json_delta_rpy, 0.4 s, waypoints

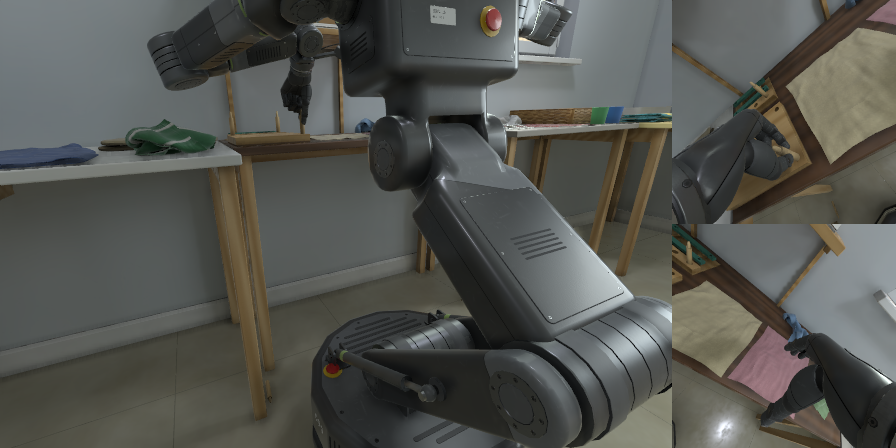R 398 -262 983, 0 0 -100, 100 0 0, 96, tips 15 -12 123, 21 106 124, 4 106 125, -13 107 122, -28 104 102. L 434 102 844, 1 0 -100, -100 2 -1, 0, tips 14 -37 123, 16 -58 125, 6 -45 62, -10 -43 56, -22 -42 51. Base. Camera -506 430 848, 86 -39 -32, -42 -91 -3

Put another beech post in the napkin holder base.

{"right": {"position": {"x": 0.8, "y": 0.1, "z": 0.0}, "rotation": {"roll": -0.1, "pitch": 0.0, "yaw": 0.0}}, "left": {"position": {"x": -1.8, "y": 2.2, "z": -7.1}, "rotation": {"roll": 0.1, "pitch": 0.7, "yaw": 0.6}, "grip": 0.01, "thumb": {"thumb_x": 3.5, "thumb_y": -23.6, "thumb_z": -10.0}, "index": {"index_x": 4.5, "index_y": 24.9, "index_z": -11.5}, "middle": {"middle_x": 0.0, "middle_y": 0.3, "middle_z": 0.6}, "ring": {"ring_x": -0.3, "ring_y": -0.5, "ring_z": 0.0}, "little": {"little_x": 0.4, "little_y": 0.0, "little_z": -0.1}}, "base": {"forward": 0.0, "left": -0.1, "turn_left": 0.0}}
